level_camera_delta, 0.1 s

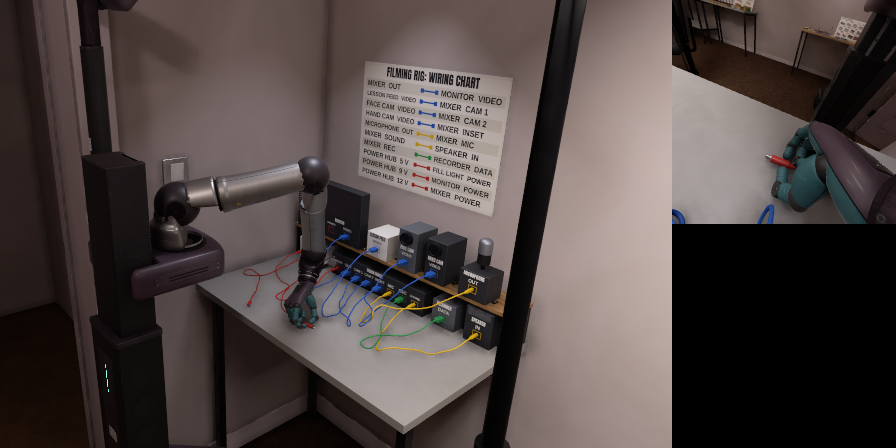R -42 861 1458, 30 91 -28, -68 0 -73, 4, tips 18 33 106, 18 61 108, 7 43 74, -10 40 66, -22 39 59. Base. Camera 858, 2 34 94, 100 -5 0

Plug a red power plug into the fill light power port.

R500501500500500500497t500501500i501495500m500500500r500500500l500500500
